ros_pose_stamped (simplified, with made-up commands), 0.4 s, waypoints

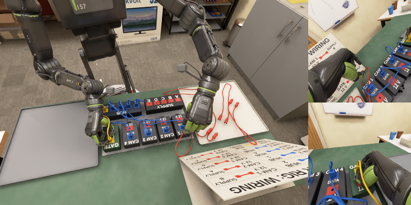R 554 -131 53, 57 28 -77, 65 -73 21, 1, tips 21 35 106, 18 57 110, 7 45 63, -10 43 55, -22 42 51. L 661 131 149, 4 -26 -97, -76 62 -20, 12, tips 15 -27 124, 15 -66 125, 6 -43 74, -10 -41 66, -21 -39 59. Base. Camera 800 -89 625, -48 29 -82, 45 89 5
right_pose: {position: {x: 0.5544, y: -0.1313, z: 0.0535}, orientation: {x: -0.868, y: -0.366, z: -0.335, w: 0.022}}
right_gripper: {position: 0.0007}
right_thumb: {thumb_x: 0.0210, thumb_y: 0.0353, thumb_z: 0.1056}
right_index: {index_x: 0.0181, index_y: 0.0569, index_z: 0.1101}
right_middle: {middle_x: 0.0067, middle_y: 0.0451, middle_z: 0.0629}
right_ring: {ring_x: -0.0101, ring_y: 0.0434, ring_z: 0.0555}
right_little: {little_x: -0.0219, little_y: 0.0416, little_z: 0.0507}
left_pose: {position: {x: 0.6608, y: 0.1313, z: 0.1495}, orientation: {x: 0.416, y: -0.900, z: 0.126, w: 0.036}}
left_gripper: {position: 0.0124}
left_thumb: {thumb_x: 0.0150, thumb_y: -0.0273, thumb_z: 0.1245}
left_index: {index_x: 0.0152, index_y: -0.0661, index_z: 0.1252}
left_middle: {middle_x: 0.0064, middle_y: -0.0434, middle_z: 0.0743}
left_ring: {ring_x: -0.0099, ring_y: -0.0406, ring_z: 0.0656}
left_little: {little_x: -0.0215, little_y: -0.0395, little_z: 0.0591}
base: {forward: 0.0000, left: 0.0000, turn_left: 0.000}

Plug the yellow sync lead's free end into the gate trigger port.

right_pose: {position: {x: 0.5536, y: -0.1319, z: 0.0520}, orientation: {x: -0.868, y: -0.367, z: -0.334, w: 0.019}}
right_gripper: {position: 0.0000}
right_thumb: {thumb_x: 0.0219, thumb_y: 0.0603, thumb_z: 0.0886}
right_index: {index_x: 0.0261, index_y: 0.0269, index_z: 0.0851}
right_middle: {middle_x: 0.0068, middle_y: 0.0443, middle_z: 0.0629}
right_ring: {ring_x: -0.0102, ring_y: 0.0437, ring_z: 0.0552}
right_little: {little_x: -0.0215, little_y: 0.0416, little_z: 0.0508}
left_pose: {position: {x: 0.6618, y: 0.1311, z: 0.1489}, orientation: {x: 0.416, y: -0.900, z: 0.125, w: 0.036}}
left_gripper: {position: 0.0125}
left_thumb: {thumb_x: 0.0151, thumb_y: -0.0273, thumb_z: 0.1245}
left_index: {index_x: 0.0155, index_y: -0.0662, index_z: 0.1252}
left_middle: {middle_x: 0.0064, middle_y: -0.0432, middle_z: 0.0747}
left_ring: {ring_x: -0.0099, ring_y: -0.0406, ring_z: 0.0651}
left_little: {little_x: -0.0209, little_y: -0.0389, little_z: 0.0583}
